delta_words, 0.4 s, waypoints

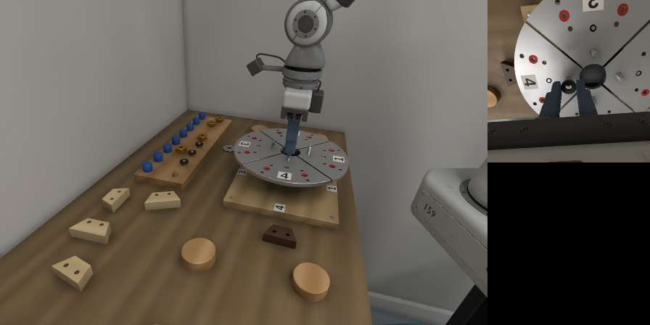R 110 256 517, 0 100 0, 24 0 97, 21. Base. Camera 388, 3 51 86, 100 -6 0

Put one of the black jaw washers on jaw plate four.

R right 1 down 3 near 1 tipaway 0 close 20 B500500500
